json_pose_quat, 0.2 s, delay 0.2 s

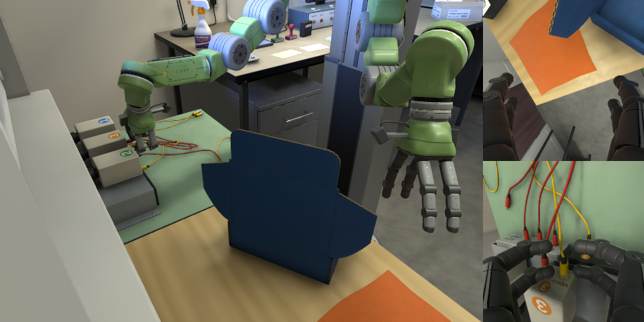R 625 -175 101, 0 -41 -91, -1 91 -41, 24, tips 19 -20 131, 18 20 131, -18 20 131, -18 -20 131. L 351 519 219, 22 26 -94, -48 -81 -34, 126, tips 18 74 147, 18 -74 147, -18 -74 147, -18 74 147. Base. Camera 838 743 619, -44 -71 -55, -84 54 -2
{"right": {"position": [0.625, -0.175, 0.101], "rotation": [0.002, 0.006, -0.977, 0.212], "gripper": 0.024, "thumb": [0.019, -0.020, 0.131], "index": [0.018, 0.020, 0.131], "middle": [-0.018, 0.020, 0.131], "ring": [-0.018, -0.020, 0.131]}, "left": {"position": [0.351, 0.519, 0.219], "rotation": [0.158, -0.949, 0.265, -0.070], "gripper": 0.126, "thumb": [0.018, 0.074, 0.147], "index": [0.018, -0.074, 0.147], "middle": [-0.018, -0.074, 0.147], "ring": [-0.018, 0.074, 0.147]}, "base": [0.000, 0.000, 0.000]}

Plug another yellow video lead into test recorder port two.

{"right": {"position": [0.554, -0.143, 0.111], "rotation": [-0.103, 0.170, -0.970, 0.138]}, "left": {"position": [0.350, 0.519, 0.220], "rotation": [0.158, -0.948, 0.265, -0.071]}}
